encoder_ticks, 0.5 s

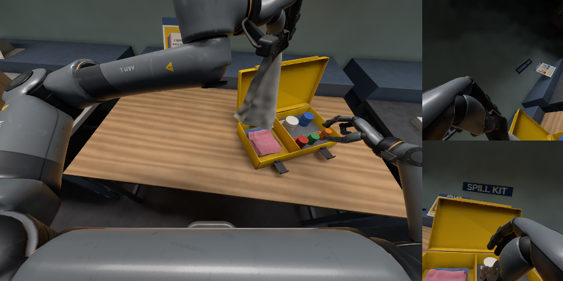R joints -29 38 36 125 88 -49 -3, 453 -438 245, 45 50 -74, 89 -15 43, 31, tips 17 23 124, 26 71 125, 6 71 125, -13 40 67. L joints 79 44 -54 126 32 -54 64, 486 -160 537, 44 -52 -74, -47 57 -68, 0, tips 16 -38 125, 24 -51 125, 6 -51 126, -14 -43 56. Torso joints 713. Base. Head 0 55. Camera 122 0 657, 57 0 -82, 0 -100 0
1721,2481,2460,3472,3049,1489,2016,31,17,23,124,26,71,125,6,71,125,-13,40,67,2943,2545,1435,3486,2415,1438,2771,0,16,-38,125,24,-51,125,6,-51,126,-14,-43,56,713,0,0,2048,2049,2675

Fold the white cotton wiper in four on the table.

1755,2390,2359,3540,2915,1616,2164,31,17,23,123,26,71,125,6,70,124,-13,40,67,2884,2681,1488,3534,2470,1469,2744,0,19,-61,117,23,-40,121,6,-39,120,-13,-42,57,710,0,0,2048,2049,2674
